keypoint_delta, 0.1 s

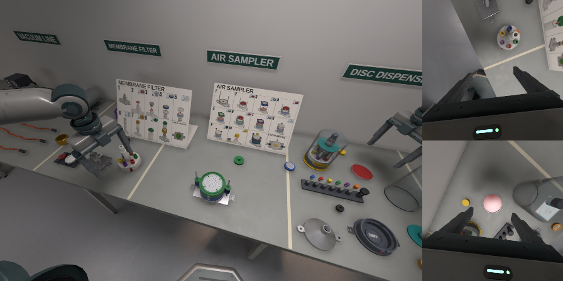R 706 530 429, -1 100 -1, 18 -1 -98, 112. L -352 497 361, 0 100 0, 50 0 87, 120. Base. Camera 675, 0 73 69, 100 0 0

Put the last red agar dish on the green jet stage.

R500568499527500505476502501 L500500500 B500500500
